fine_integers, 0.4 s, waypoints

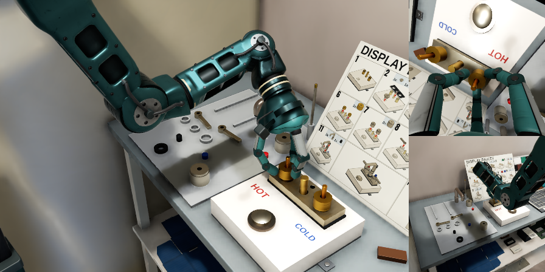R 445 -179 93, -6 -24 -97, 22 94 -24, 34, tips 0 -25 153, 22 13 152, -22 13 152. Base. Camera -131 -602 693, 52 61 -59, 74 -67 -4
44547,-17904,9256,-3542,-30695,3767,3442,0,-2514,15283,2217,1280,15229,-2234,1290,15222,0,0,0

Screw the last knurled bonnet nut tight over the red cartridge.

44359,-17952,9308,9748,-30401,3799,3138,0,-2158,15233,2038,1142,15213,-2087,1199,15222,13,0,3
